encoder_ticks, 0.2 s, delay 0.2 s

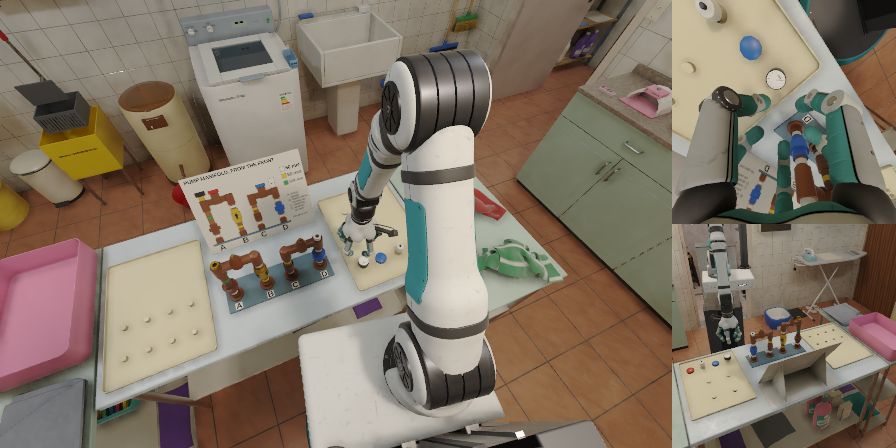R joints 0 33 126 1 21 -95, 468 5 169, 0 1 -100, -7 100 1, 57, tips 0 -39 146, 33 -11 146, 21 29 146, -21 29 146, -33 -11 146. Torso joints 863. Base. Camera 13 172 978, 56 -12 -82, -20 -98 0
2045,2425,3479,2061,2290,972,57,0,-39,146,33,-11,146,21,29,146,-21,29,146,-33,-11,146,863,0,0,2048

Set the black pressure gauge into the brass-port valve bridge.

2086,2556,3438,2042,2193,793,60,0,-38,147,36,-12,147,23,31,147,-23,31,147,-36,-12,146,863,0,0,2048
